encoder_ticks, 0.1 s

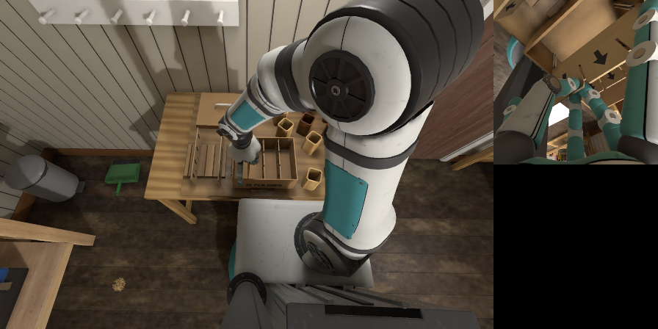R joints -40 15 136 -17 32 144, 352 196 191, 7 -15 -99, 2 -99 15, 0, tips 0 -6 145, 100 -33 140, 5 7 149, -6 7 148, -89 -29 145. Torso joints 759. Base. Camera 2 191 902, 42 1 -91, 4 -100 0
1591,2220,3598,1854,2413,3682,0,0,-6,145,100,-33,140,5,7,149,-6,7,148,-89,-29,145,759,0,0,2048

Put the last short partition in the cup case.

1588,2222,3595,1848,2420,3689,11,-1,13,131,100,-32,140,-11,-15,130,7,-6,136,-90,-29,145,759,0,0,2048
